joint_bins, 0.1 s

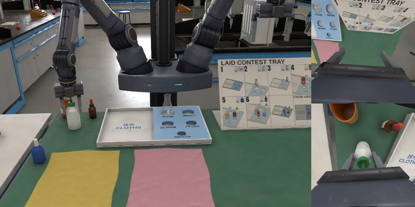R joints 24 29 -13 113 -21 28 -32, 356 -407 884, 0 0 -100, -26 97 0, 53. L joints 5 11 -4 80 -19 85 -7, 437 360 1188, 0 0 -100, 0 100 0, 110. Torso joints 577. Base. Camera 1477 -69 1404, -91 1 -41, 2 100 -2

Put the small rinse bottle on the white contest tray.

127 123 128 129 128 133 128 116 128 128 128 128 128 128 128 255 128 128 128 128
